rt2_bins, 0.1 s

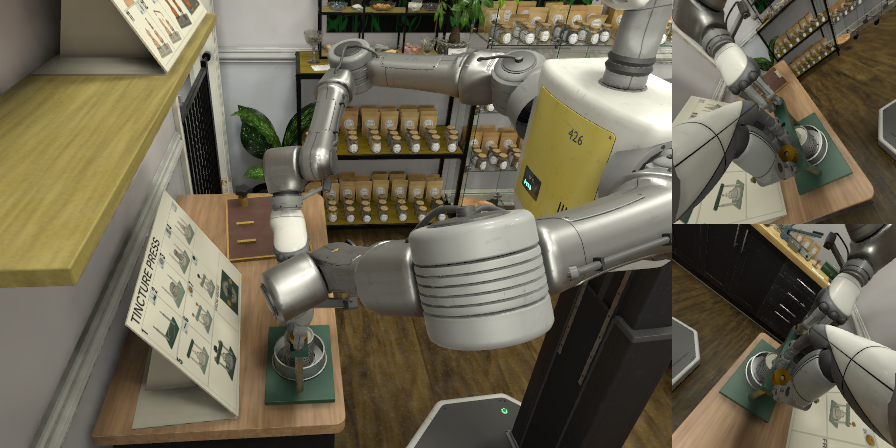R 554 -104 926, 0 -1 -100, 4 100 -1, 21, tips 15 32 134, 26 69 135, 6 69 136, -11 45 61. L 568 46 927, 1 1 -100, -1 100 1, 21, tips 15 -30 134, 26 -68 136, 6 -67 135, -11 -46 61. Base. Camera 611 691 1600, -14 -82 -56, -99 15 2

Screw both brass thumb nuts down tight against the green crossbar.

0 128 129 128 128 128 99 239 128 128 128 128 128 128 128 128 128 128 128 128 128 129 128 128 128 100 239 128 128 128 128 128 128 128 128 128 128 128 128 128 128 128
